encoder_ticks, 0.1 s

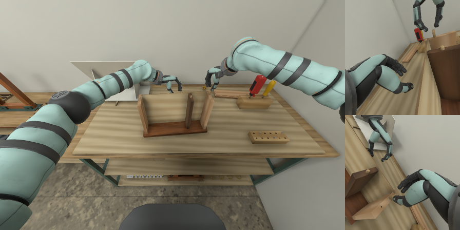R joints 83 62 -62 96 94 -77 57, 583 -174 274, 3 0 -100, 94 34 3, 18, tips 13 24 104, 18 55 105, 3 54 105. L joints 85 30 -70 51 134 -49 -6, 637 -25 210, -12 -42 -90, -69 69 -23, 30, tips 13 -18 104, 18 -60 106, 4 -60 106. Torso joints 291. Base. Head 0 42. Camera 118 -1 580, 69 0 -73, 0 -100 0
2993,2749,1346,3135,3122,1173,2696,18,13,24,104,18,55,105,3,54,105,3015,2386,1252,2631,3575,1486,1978,30,13,-18,104,18,-60,106,4,-60,106,291,0,0,2048,2047,2525

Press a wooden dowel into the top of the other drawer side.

3003,2723,1342,3087,3143,1163,2675,18,13,23,104,18,55,105,3,54,105,3016,2386,1252,2630,3575,1486,1978,29,12,-18,105,18,-60,106,4,-61,106,291,0,0,2048,2047,2526
